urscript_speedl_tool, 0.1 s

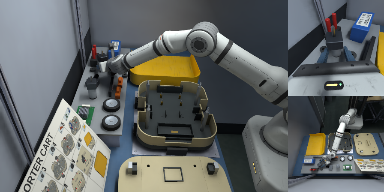R -171 646 1031, -46 50 73, 85 0 53, 50. Base. Camera 769, 4 63 78, 100 -6 0

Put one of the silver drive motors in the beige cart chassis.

speedl(in_tool([-0.002, -0.004, 0.038, 0.00, 0.00, 0.00]), a=5)
rq_move(140)
set_base([0.000, 0.000, 0.00])
